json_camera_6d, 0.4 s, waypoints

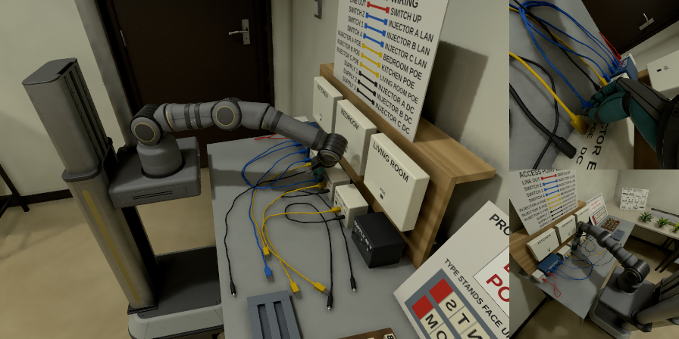R 220 31 1078, 18 79 59, -22 -55 81, 7, tips 17 33 104, 17 54 106, 6 53 106. Base. Camera 1455, -7 -81 -58
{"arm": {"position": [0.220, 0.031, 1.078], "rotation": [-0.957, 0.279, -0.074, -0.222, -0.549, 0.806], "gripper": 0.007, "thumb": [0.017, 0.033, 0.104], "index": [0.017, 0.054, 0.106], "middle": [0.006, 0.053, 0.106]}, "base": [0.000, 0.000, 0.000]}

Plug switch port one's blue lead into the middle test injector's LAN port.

{"arm": {"position": [0.216, 0.031, 1.079], "rotation": [-0.958, 0.281, -0.057, -0.209, -0.546, 0.812], "gripper": 0.000, "thumb": [0.019, 0.070, 0.078], "index": [0.017, 0.029, 0.095], "middle": [0.004, 0.031, 0.094]}, "base": [0.000, 0.000, 0.000]}
